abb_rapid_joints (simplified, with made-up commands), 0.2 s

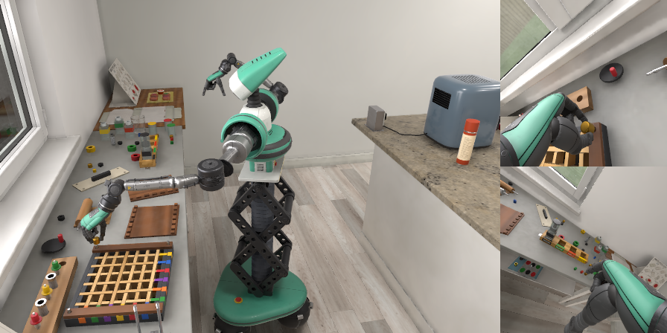R joints 108 106 -65 123 -77 89 -169, 319 -398 332, 1 1 -100, 99 17 1, 72, tips 15 -12 123, 15 105 124, 7 44 75, -10 40 66, -21 39 60. L joints 50 81 -48 67 69 -53 27, 483 678 87, 0 0 -100, -79 -61 -1, 10, tips 15 -28 124, 15 -61 126, 7 -45 63, -10 -43 56, -22 -42 50. Torso joints 341. Base. Camera -290 1728 962, 17 -88 -44, -98 -18 -1
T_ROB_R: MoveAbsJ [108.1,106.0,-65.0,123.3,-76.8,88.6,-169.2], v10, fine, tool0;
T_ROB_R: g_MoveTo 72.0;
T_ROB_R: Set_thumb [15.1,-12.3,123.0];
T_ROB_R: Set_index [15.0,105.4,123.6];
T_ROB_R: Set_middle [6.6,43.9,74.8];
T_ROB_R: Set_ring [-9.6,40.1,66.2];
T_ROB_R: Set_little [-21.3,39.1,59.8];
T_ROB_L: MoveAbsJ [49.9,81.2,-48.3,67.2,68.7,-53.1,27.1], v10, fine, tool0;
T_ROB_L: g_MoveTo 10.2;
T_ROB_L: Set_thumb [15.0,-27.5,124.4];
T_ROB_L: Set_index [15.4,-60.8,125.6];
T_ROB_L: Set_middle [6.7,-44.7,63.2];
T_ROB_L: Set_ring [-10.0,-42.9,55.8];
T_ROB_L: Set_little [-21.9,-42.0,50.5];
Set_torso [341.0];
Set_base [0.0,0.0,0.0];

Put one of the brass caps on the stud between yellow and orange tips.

T_ROB_R: g_MoveTo 71.5;
T_ROB_R: Set_thumb [14.9,-12.0,123.1];
T_ROB_R: Set_index [14.8,105.7,124.2];
T_ROB_R: Set_middle [6.6,43.9,74.7];
T_ROB_R: Set_ring [-9.6,40.1,66.0];
T_ROB_R: Set_little [-21.1,38.6,60.3];
T_ROB_L: MoveAbsJ [49.5,80.5,-48.5,66.3,68.6,-52.3,26.9], v40, fine, tool0;
T_ROB_L: g_MoveTo 0.0;
T_ROB_L: Set_thumb [15.4,-37.4,122.3];
T_ROB_L: Set_index [16.8,-50.7,122.6];
T_ROB_L: Set_middle [6.7,-44.7,63.1];
T_ROB_L: Set_ring [-10.2,-43.2,55.7];
T_ROB_L: Set_little [-21.6,-42.1,50.4];
Set_base [0.1,0.0,0.0];
